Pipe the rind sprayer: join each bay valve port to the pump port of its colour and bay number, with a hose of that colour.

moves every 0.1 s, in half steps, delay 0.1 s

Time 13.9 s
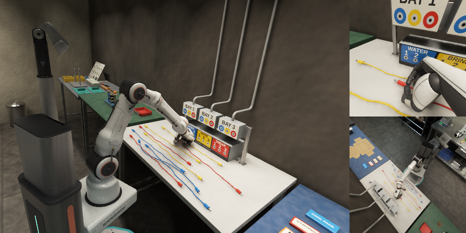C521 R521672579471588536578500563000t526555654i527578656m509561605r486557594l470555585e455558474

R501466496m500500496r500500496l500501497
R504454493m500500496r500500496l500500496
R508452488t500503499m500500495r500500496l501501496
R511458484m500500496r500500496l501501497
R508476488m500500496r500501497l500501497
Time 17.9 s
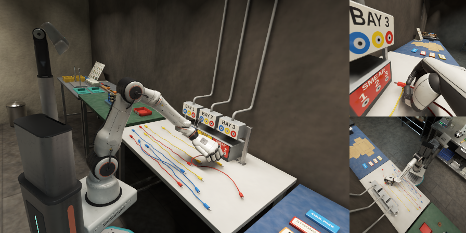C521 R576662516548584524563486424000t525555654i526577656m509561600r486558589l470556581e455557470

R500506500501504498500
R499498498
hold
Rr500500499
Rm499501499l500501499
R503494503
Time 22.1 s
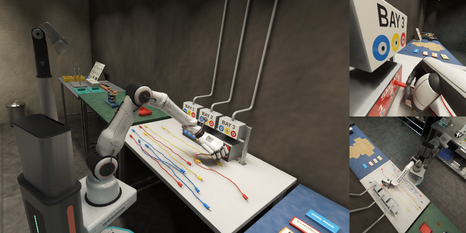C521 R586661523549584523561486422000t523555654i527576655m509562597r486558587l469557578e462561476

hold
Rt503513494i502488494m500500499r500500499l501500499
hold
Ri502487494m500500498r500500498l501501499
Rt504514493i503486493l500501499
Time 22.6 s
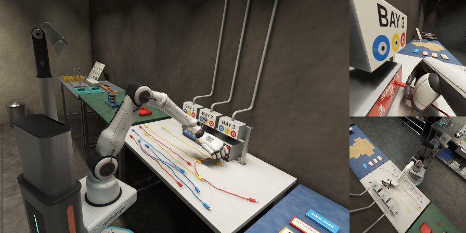C521 R586661523549584523561486422000t523555654i526576655m509562596r486559585l470557577e462561476

R511496514t503512494i502488494m501500500r500501500
R505496510t502505497i500496498m500500503r500500503l500499502
R502496507t501497500i499505501m500500508r500500505l500500504
R499496504t501493501i499509501m499500508r500500505l501498507
R496492501499504502500t501492501i499509501m499500507r500500503
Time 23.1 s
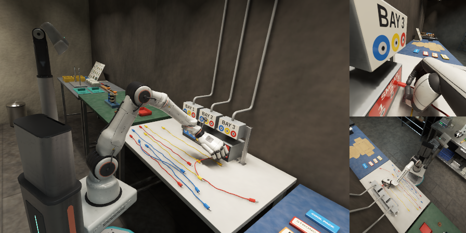C521 R586661523549584523562485423000t524554653i526579655m509562600r486559588l469557580e462561476

R492486498499512502500t500495501i498508502r500500503
R484480497502520501500t500499500i499503501r500499502
R473474500504526501500i500499500r500499502
R463470504504532501500
R455472506503536503500r500499502
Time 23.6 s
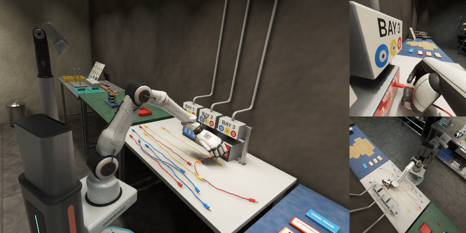C521 R581656523552584517548488413005t524548654i525586657m509562605r486558593l470555584e460561478

R450476508503536503500r500499501
R448480508503536503500
R448484508503536503500
R446490505503536503500
R449496504503536503500
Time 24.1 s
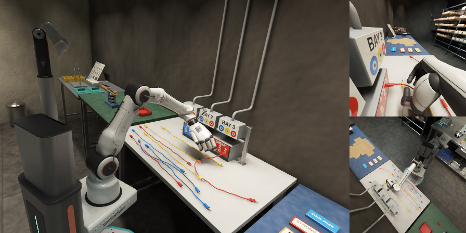C521 R568651524553585502517492402005t524548654i525586657m508562605r486557594l470555584e460564484

R451500503503536503500
R451508503503536503500
R452514501504536501500
R454520499504536501500
R454524499503536503500
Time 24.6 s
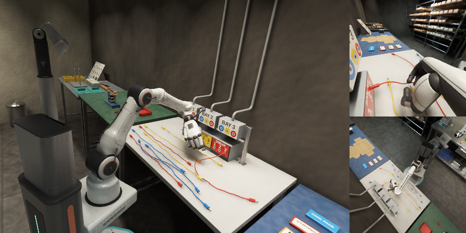C521 R555653525550586488484496401005t524548654i525586657m508562605r486557594l470555584e462569491

R459528498505536504500
R463530498505536504500
R472530496503534503500
R480528496503530503500
R488524497504526501500
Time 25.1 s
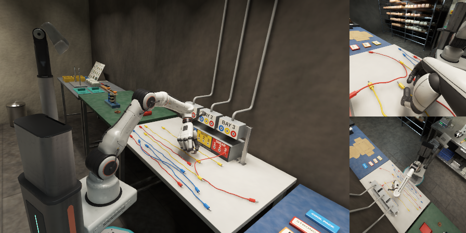C521 R545661524542587476453499412005t524548654i525586657m508562605r486557594l470555584e467575496

R495516496504520501500
R499508498501512502500
hold
hold
R499498498
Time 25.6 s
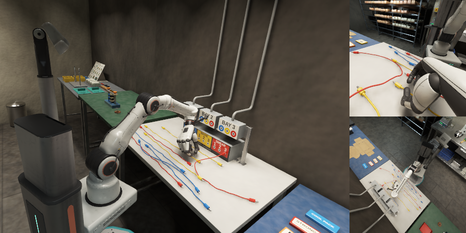C521 R544664524538588472442499419005t524548654i525586657m508562605r486557594l470555584e470578497

hold
R504508495
R512524489501498498500i501499500
R515534485
R510532488
R504526493t500505500i500495500
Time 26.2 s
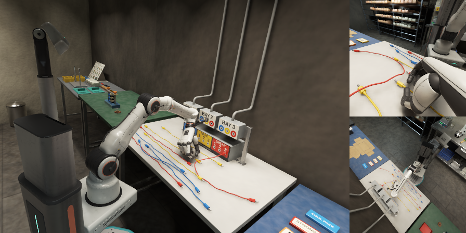C521 R546670522539588472443500418004t524548654i526585657m508562605r486557594l470555584e472580498

R501520496
R501510496i500495500
Rt499502501i500495500
hold
R499508498499500502500t499502501i500496500
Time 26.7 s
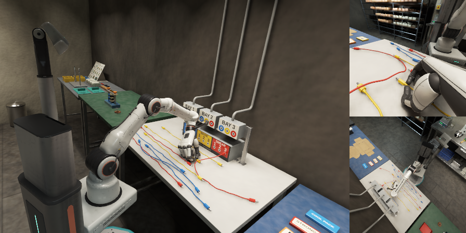C521 R547672521539588473443501418000t525553654i527578656m508562605r486557594l470555584e472580498

Rt499503501i499500500
hold
R499502496t499503500i500501500
R497492495t499503500
R500476494t499504500
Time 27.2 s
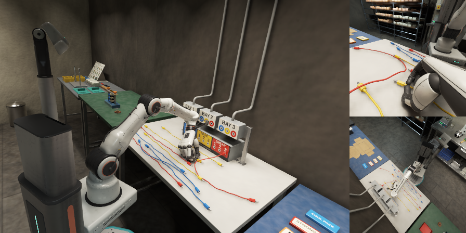C521 R547672521539588473443500418000t525555654i526579657m509562605r486557594l470555584e473580498

R502458492
R507452490t500504500
R510456486t500504500
R510466486t500505500
Rt500503497i500495497m500500499r500500499
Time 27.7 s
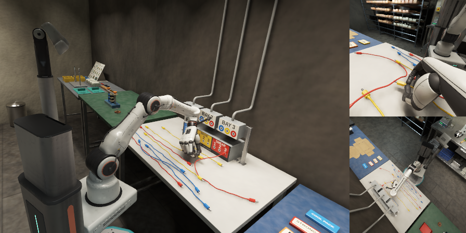C521 R549662519538588473443500418000t525559655i526580658m509562605r486557594l470555584e471577494

Rt500503497i501494497m500500496r500501497l500501498
Ri501493497m500500495r500500496l501501496
R499498498t500504498m500500495r500500496
Rm500500496r500501496l500500497
Ri501495498
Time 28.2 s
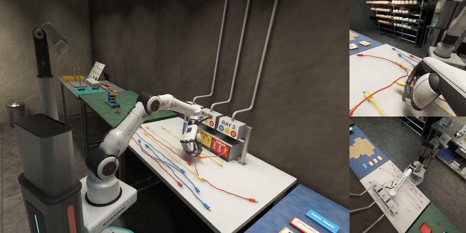C521 R549661518538588473443500418000t525558655i526579657m509562600r486557589l470556580e471577494

R501494498
R504474495498494499500m500500501r499500500l501500500
R508452488495490496500r499500501l501500501
R516432473493486494500m500500502
R526424460492482493500r500500501
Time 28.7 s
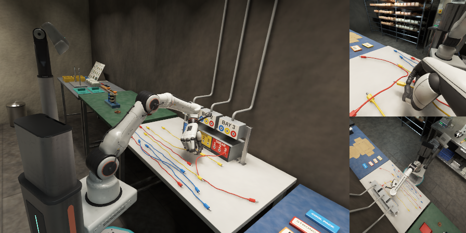C521 R550654516541587473447499415000t525558655i526579657m509562599r486558588l470556580e469573491

R537422444492482493500r500500501
R544426436492482493500l500500501
R547430430490482493500m500500501r500500501
R545432430489484495500
R546434428491484495500l501500500
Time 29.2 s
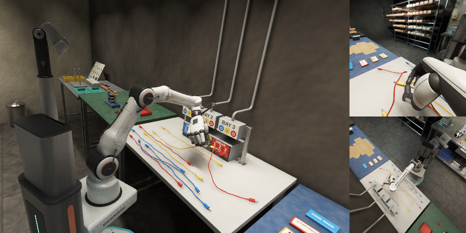C521 R562634500551583475463494407000t525558655i526579657m509562600r486558589l469556581e463563480

R546436426492484493500
R547434424492484491500
R546432428492484493500
R545430430490484493500
R547430432490484493500
